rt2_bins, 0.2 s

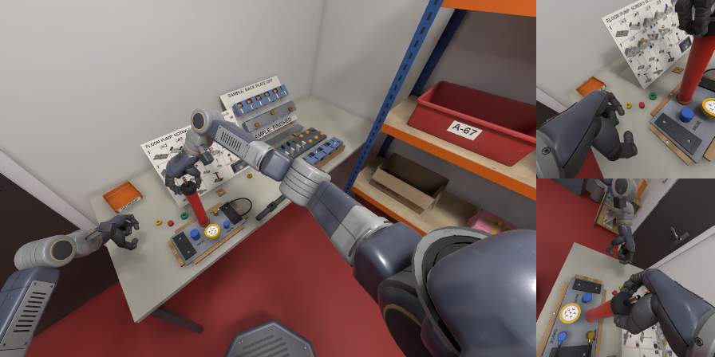R 583 95 1002, -1 0 -100, -4 100 0, 41, tips 14 18 125, 24 73 126, 6 74 126, -10 43 55, -22 42 51. L 526 287 892, 1 -34 -94, -100 -3 0, 19, tips 17 -23 106, 17 -71 108, 6 -43 74, -10 -40 66, -21 -39 60. Base. Camera 110 -22 1499, 64 -21 -74, -31 -95 0

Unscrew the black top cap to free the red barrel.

0 127 128 128 129 128 115 138 128 126 128 129 131 128 129 131 128 128 128 128 128 128 128 128 128 128 128 128 128 203 128 128 128 128 128 128 128 128 128 128 128 128 128 128 128 128 128 128
